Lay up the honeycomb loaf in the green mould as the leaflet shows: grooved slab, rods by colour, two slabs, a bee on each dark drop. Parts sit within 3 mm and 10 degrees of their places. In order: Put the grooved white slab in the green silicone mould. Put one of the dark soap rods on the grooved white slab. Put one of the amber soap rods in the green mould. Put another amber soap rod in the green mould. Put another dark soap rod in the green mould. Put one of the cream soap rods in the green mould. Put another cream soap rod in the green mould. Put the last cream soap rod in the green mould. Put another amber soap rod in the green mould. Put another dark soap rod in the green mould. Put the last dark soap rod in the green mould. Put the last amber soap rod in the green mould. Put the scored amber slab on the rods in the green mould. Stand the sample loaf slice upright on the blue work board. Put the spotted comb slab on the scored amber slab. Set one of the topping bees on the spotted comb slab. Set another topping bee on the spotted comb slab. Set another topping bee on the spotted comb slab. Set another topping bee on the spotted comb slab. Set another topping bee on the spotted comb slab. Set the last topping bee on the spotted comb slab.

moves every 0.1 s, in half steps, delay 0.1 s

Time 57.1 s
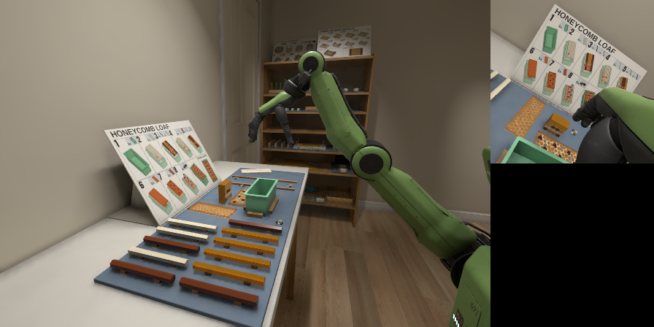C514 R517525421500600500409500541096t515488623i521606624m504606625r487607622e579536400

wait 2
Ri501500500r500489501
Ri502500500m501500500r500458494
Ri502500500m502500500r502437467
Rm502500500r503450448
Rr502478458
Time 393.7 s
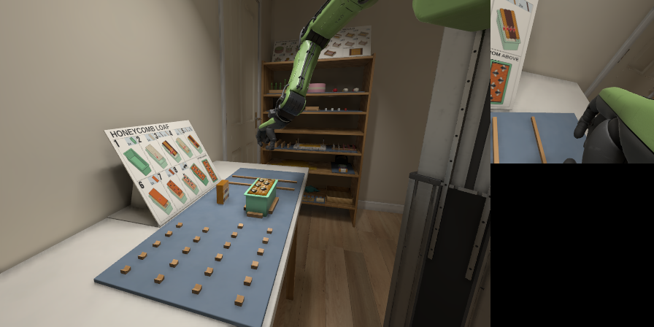C514 R517544481489599511451485586016t517525606i517569608m506543574r490540566e564440486

R500508498e502512500
R500522498e502526500
R500538500e506542499
R500550500e518558498
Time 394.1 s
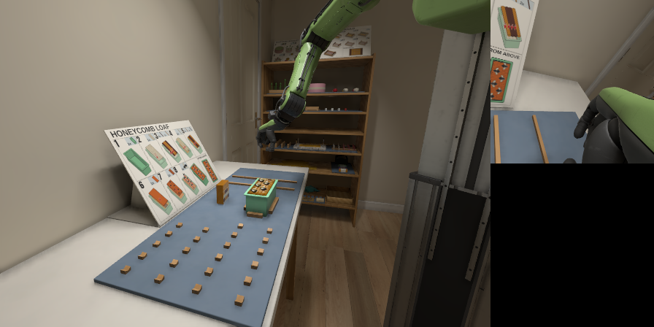C514 R518546481489599511451485586016t517525606i517569608m506543574r490540566e564443486

R500554500e518562498
R500552500e512558500
R500548500e504548500
R502546498e502546500
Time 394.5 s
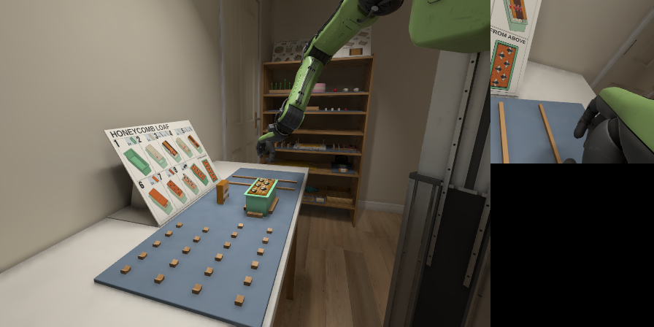C514 R517557481490599511452485586016t517525606i517569608m506543574r490540566e568455486

R502546498e500544500
R500542500e496540501
R500534500e480524501
R500518498e478510501
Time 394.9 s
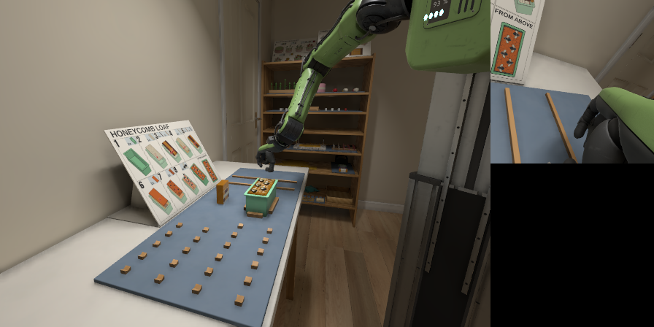C514 R517567481490599511451485586016t517525606i517569608m506543574r490540566e567465486

R500506498e490502501
hold
hold
hold
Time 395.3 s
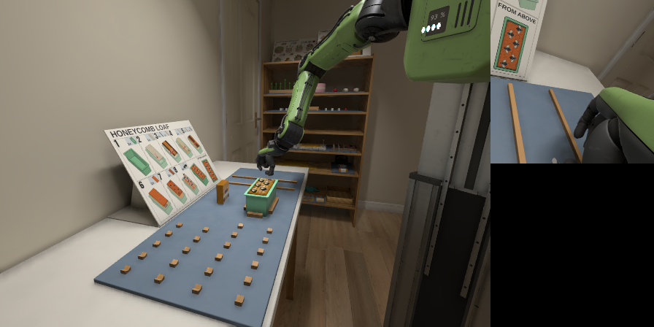C514 R517569481489599511451485586016t517525606i517569608m506543574r490540566e564466486

R500502500
R500514502492500499500
R501528504484498500500
R503534506480498500500
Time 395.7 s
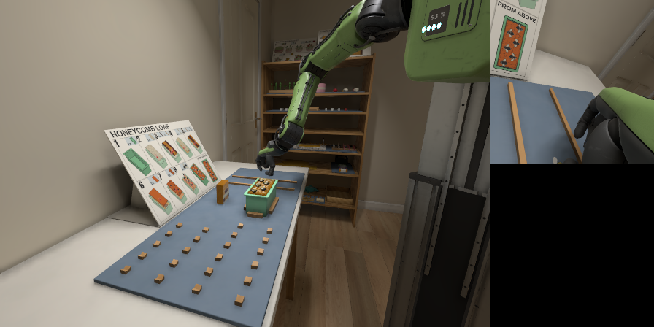C514 R517570481489599509451487586016t517525606i517569608m506543574r490540566e565466486

R503532504478500501500
R502526502482500502500
R500522502488500500500
R500518502494500501500
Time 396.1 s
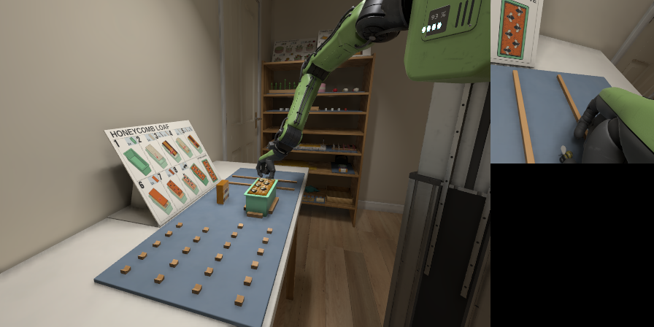C514 R518577482489599495450499587016t517525606i517569608m506543574r490540566e568468486

R500516500
R500514498
R500512500
hold
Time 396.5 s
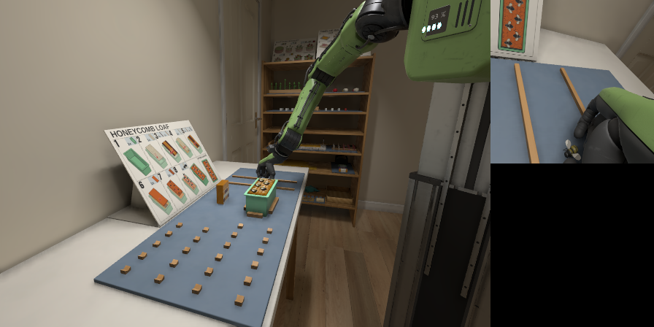C514 R518580482489599492451502587016t517525606i517569608m506543574r490540566e573473485

R498502498
hold
hold
Rt500504500i500496500
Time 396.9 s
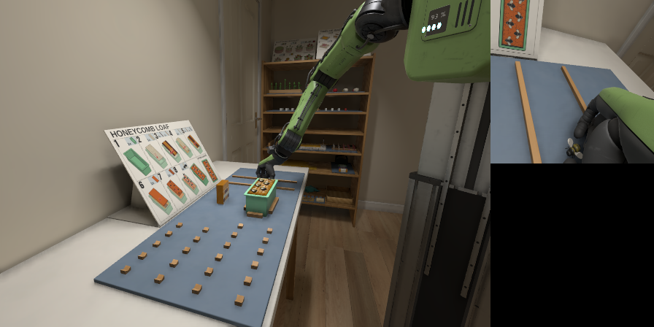C514 R518581481489599492450501587016t517525606i517569608m506543574r490540566e574475485

R500500500t500505500i500495500
Ri501495500
Ri501495500
Rt501502500i501495500
Ri500495500
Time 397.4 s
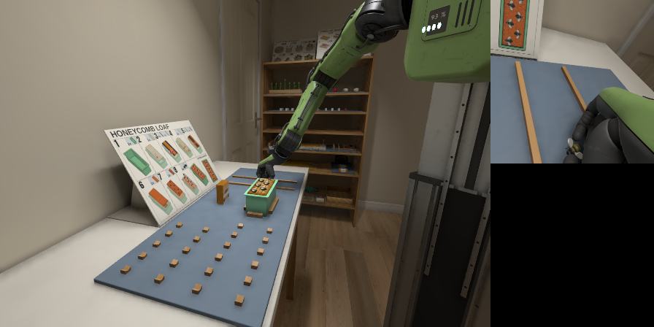C514 R518581482489599492450501587009t517529606i518563608m506543574r490540566e574475485

Rt500503500i500495500
Rt500499500i500499500
Rt500501499i500498499m500500499r500500499
R500502500m501500497r500500497
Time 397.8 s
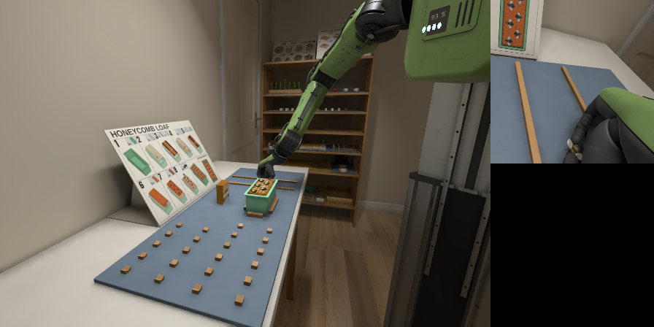C514 R518581482489599492451501587006t517530607i518560608m506543574r490540566e574475485

Rt500503499i500497499
Rm500500497r500500497
Rr500501498
Rm500501498r500501498
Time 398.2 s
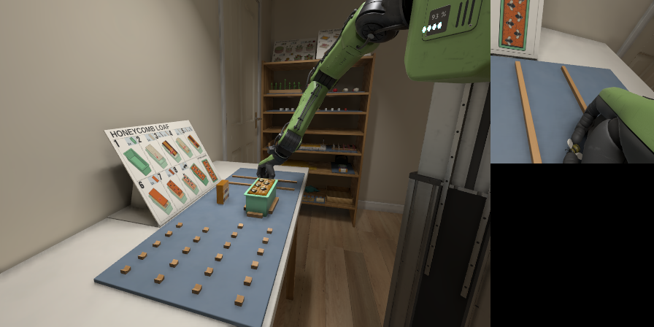C514 R518581481488599492450501587005t518531607i518560608m507543570r490541563e575475485

hold
hold
R500486502502500500500
R496472501504498499500
R472468497504488499500
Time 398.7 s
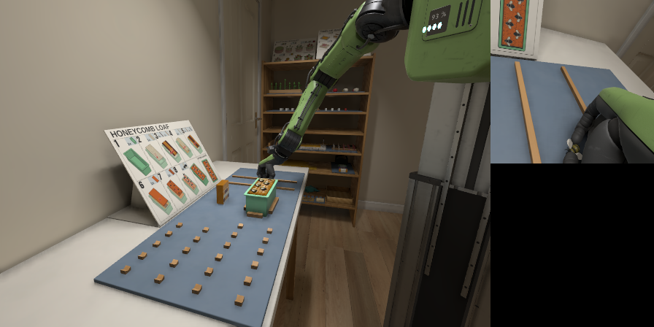C514 R518580482489599492451501587005t518531607i518559608m507544569r490542561e573473485

R445472491502476498500
R422478492500462496500
R414484495499452494500
R415486500497446492500
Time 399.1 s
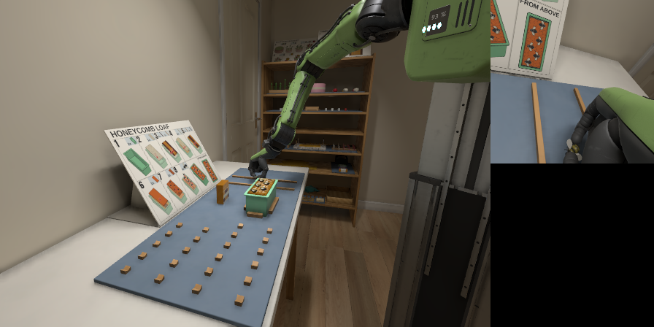C514 R508575480491599493437500577005t518531607i518559608m507544569r490542561e560464485

R423486502497446494500
R437486504495446493500
R451484506495446495500
R471486506495446495500
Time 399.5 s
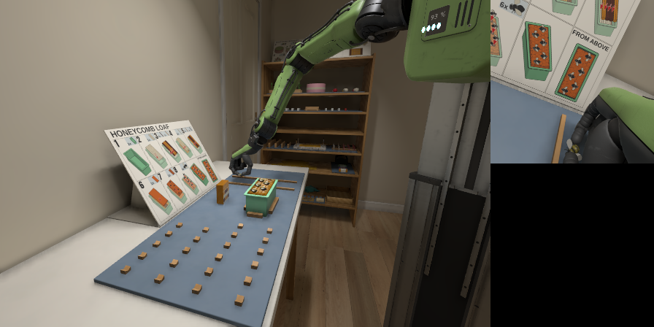C514 R492572480501599488412506547005t518531607i518559608m507544569r490542561e550459483

R491490509493446495500
R517498510492446497500
R543508511490448499500
R567518510490452501500
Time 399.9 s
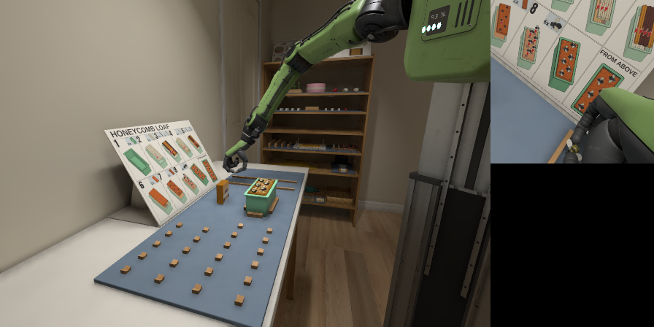C514 R490570482510599486401511508005t518531607i518559608m507544569r490542561e551460483

R577522510492456503500
R570522507493466505500
R554516505495478505500
R530508502498488502500
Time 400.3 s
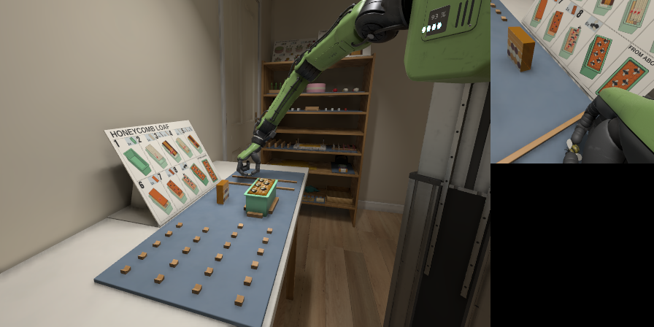C514 R504574485512598484403508477005t518531607i518559608m507544569r490542561e560467485

hold
hold
hold
hold
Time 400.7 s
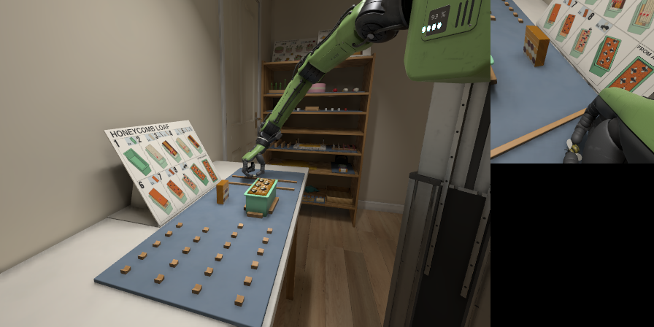C514 R508575485512598483404507471005t518531607i518559608m507544569r490542561e562468485

hold
R500508498504502502500
R499516496510504503500
R499518494512504503500
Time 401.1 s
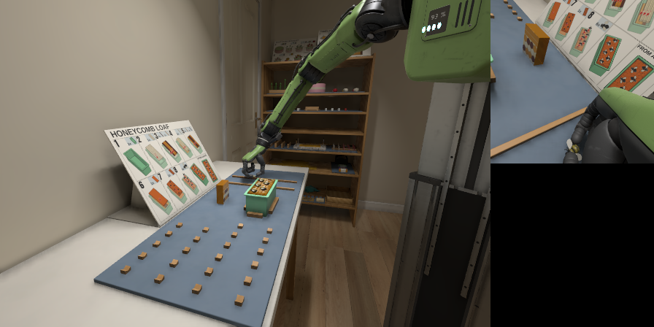C514 R508576485511598485404507473005t518531607i518559608m507544569r490542561e563468485

R499516496512502503500
R500514496512500503500
R500510498510498503500
R500508498508498503500
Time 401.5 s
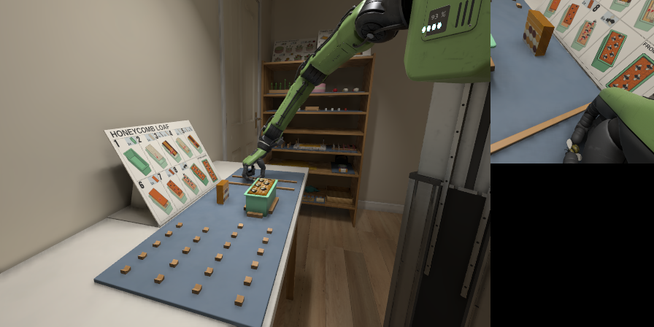C514 R508579484508599493404506474005t518531607i518559608m507544569r490542561e565470485

R500506500508500501500
R500504500508500501500
R500504498506498501500
hold
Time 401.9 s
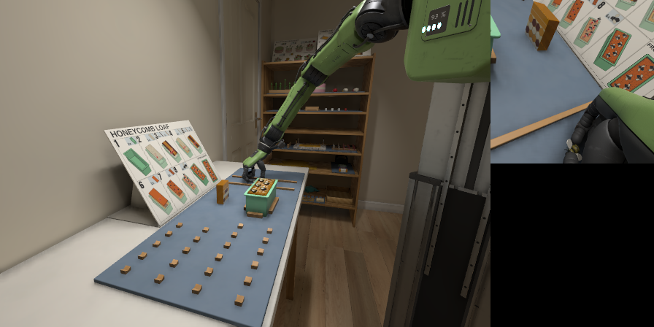C514 R508581485507600499404507474005t518531607i518559608m507544569r490542561e566471485

R500500500
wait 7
Rt500501499i500499499
Rt501500500i500499500
Rt500498500i500502500
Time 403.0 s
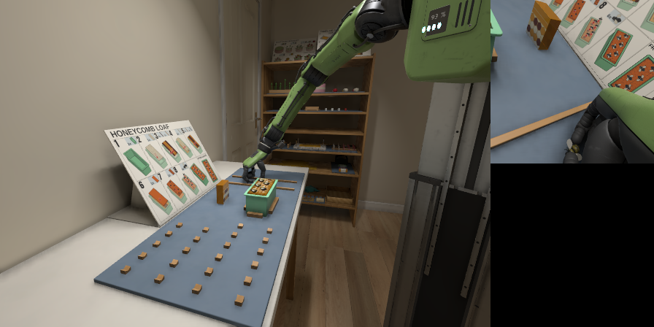C514 R508581485507600500404507473005t518531607i518560608m507544569r490542561e566471485

Rt500496501i500503500
Rt499496500i499504500
Rt500499500i500504500m500500502r500499502
Rt500501499i500502500m500500504r500499504
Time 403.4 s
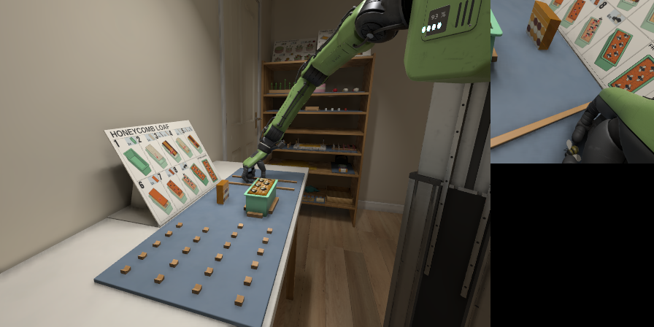C514 R508581485507600500404507473011t517528607i518563608m507544569r490541561e566471485

Rm500500504r500499504
Rm500500503
Rr500500502
Rm500500501
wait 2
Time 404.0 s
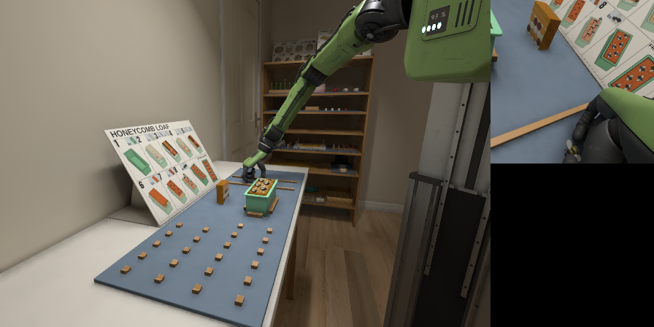C514 R508581485507600500404507473010t518529606i518565608m507544573r490540566e566471485

R500488500495500493500t499496500i499505499
R496476501489502489500
R481470504489508489500
R469472504493516489500t500499500i500501500
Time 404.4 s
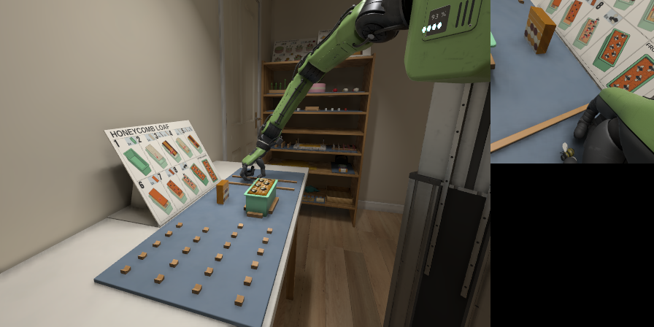C514 R507578485512599495404510474016t517525606i517569607m507544574r490540566e563468485

R459478505501522494500
R455484502508528499500
R456488500512530503500
R458490499513530506500
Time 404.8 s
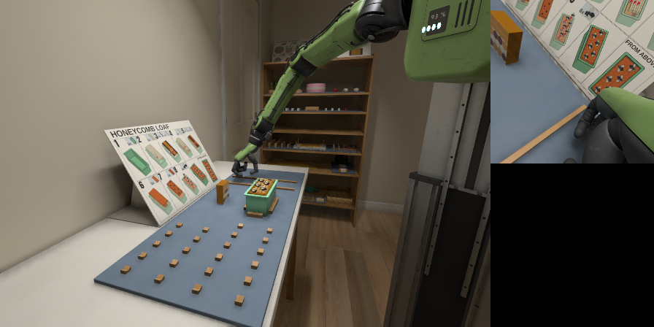C514 R498573486514599494401514492017t517525606i517569607m507544574r490540566e555462484

R464490498515528508500
R470488498515528508500
R476488497515528508500
R484488496515528510500
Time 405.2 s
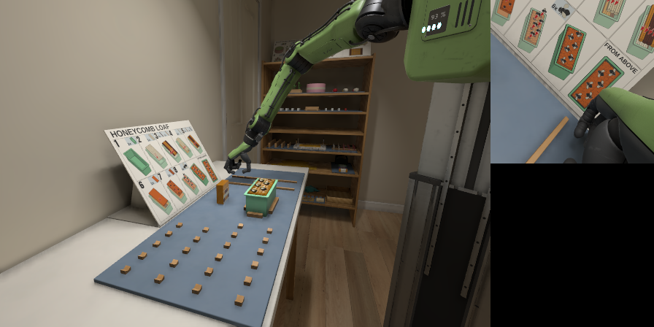C514 R491571486509600502401508514016t517525606i517569607m507544574r490540566e550459483

R495490495513528510500
R504490497511530511500
R515494496511530511500
R525494497509530509500
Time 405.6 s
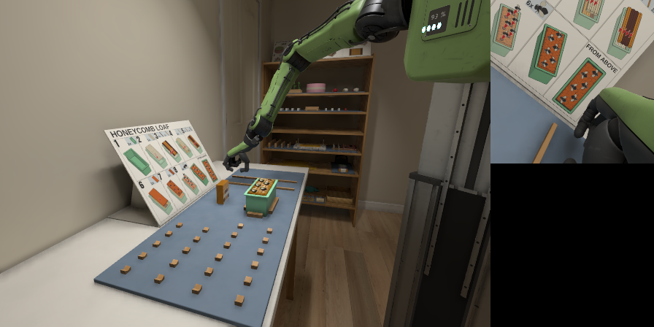C514 R490569485502599510406498535016t517525606i517569607m507544574r490540566e548458482

R535496496507530509500
R541496497507530509500
R551496498507530509500
R557496499507530509500
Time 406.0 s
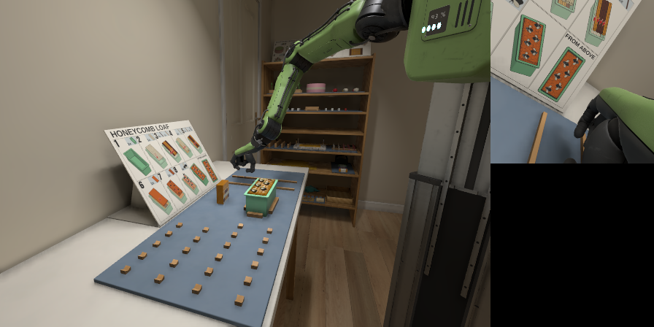C514 R497568485498599515417490555016t517525606i517569607m507544574r490540566e550459483

R555498497505528507500
R547498496503522506500
R529500498502514502500
R512500500
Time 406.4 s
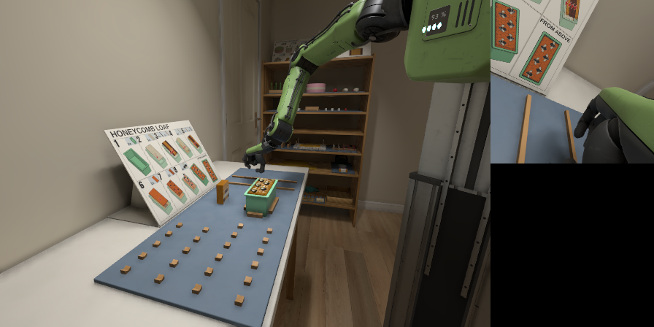C514 R508568484496598519429484569016t517525606i517569607m507544574r490540566e555461484

R502500500500500500500
hold
hold
hold
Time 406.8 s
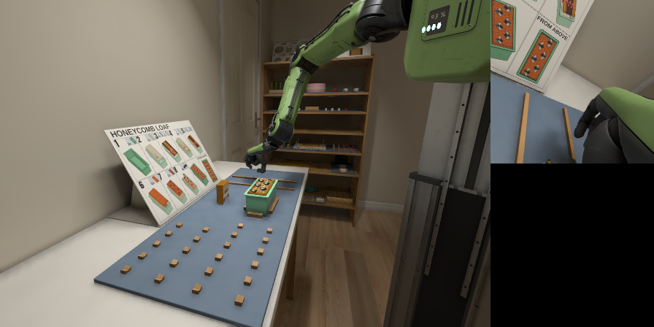C514 R508568484496598519430484569016t517525606i517569607m507544574r490540566e556462485

hold
R500514502490500499500
R500526504482500500500
R499530506478500499500
R500530504476498499500
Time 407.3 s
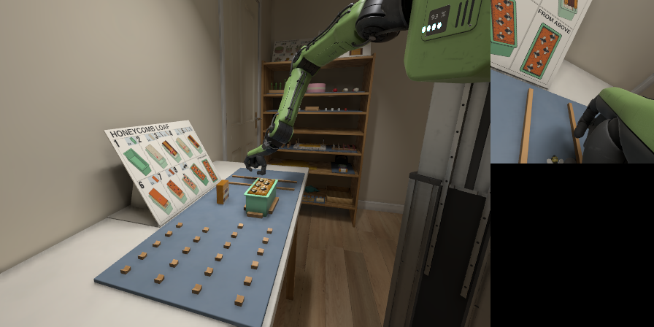C514 R508571485497599511430490570016t517525606i517569607m507544574r490540566e557462485

R500532504480498501500
R500532502485500504500
R500528500492500503500
R500520498
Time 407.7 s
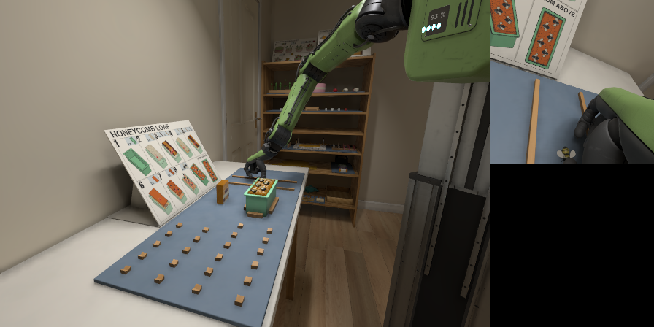C514 R508578485496600497429499571016t517525606i517569607m507544574r490540566e564468485

R498514498500500502500
R498512498
hold
R500502500
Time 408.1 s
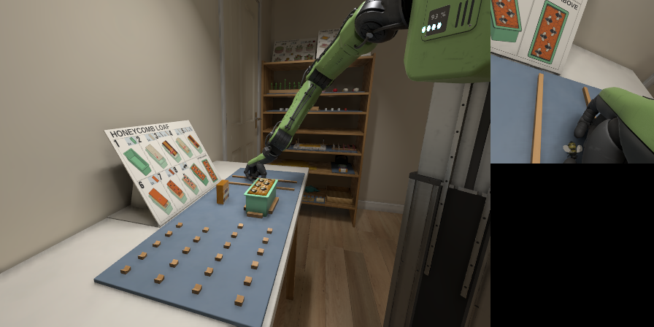C514 R508581485495600497429499571016t517525606i517569607m507544574r490540566e570474484

hold
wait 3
R500500500t501505500i501495500
R500502500
Ri500495500
